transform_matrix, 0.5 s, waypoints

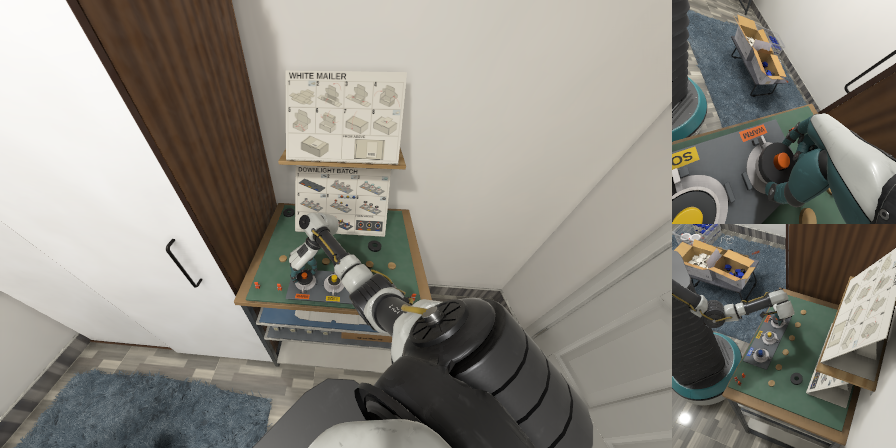R 489 -305 57, 0 -1 -100, 21 98 -1, 36, tips 15 11 124, 15 80 125, 7 43 73, -10 40 65, -21 39 59. Base. Head -43 42. Camera 55 -61 754, 54 -50 -67, -68 -73 0
matrix: -0.977 0.215 -0.003 0.489 0.215 0.977 -0.005 -0.305 0.002 -0.006 -1.000 0.057; gripper: 0.036; thumb: 0.015 0.011 0.124; index: 0.015 0.080 0.125; middle: 0.007 0.043 0.073; ring: -0.010 0.040 0.065; little: -0.021 0.039 0.059
base: 0.000 0.000 0.000
head: -0.749 0.732

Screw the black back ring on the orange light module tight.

matrix: -0.275 0.962 0.000 0.489 0.962 0.275 0.002 -0.306 0.002 0.000 -1.000 0.057; gripper: 0.020; thumb: 0.015 0.026 0.123; index: 0.016 0.064 0.123; middle: 0.007 0.043 0.067; ring: -0.010 0.040 0.059; little: -0.020 0.040 0.055
